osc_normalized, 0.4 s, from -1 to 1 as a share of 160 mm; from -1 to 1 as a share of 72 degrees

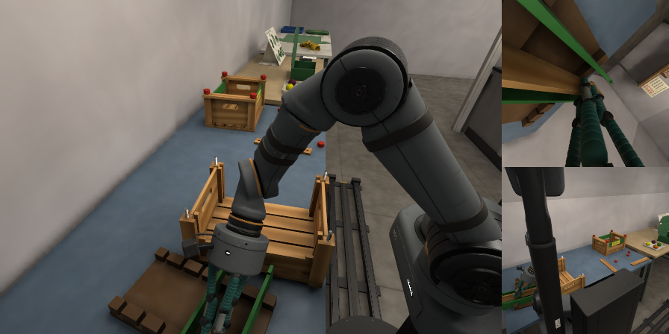R 494 248 845, 11 62 -78, -98 18 0, 14. Base. Camera 394 441 1361, 17 -81 -56, -97 -23 3

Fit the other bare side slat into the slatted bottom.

[0.034, -0.255, 0.452, 0.000, -0.004, -0.095, 1.00, 0.000, 0.000, 0.000]
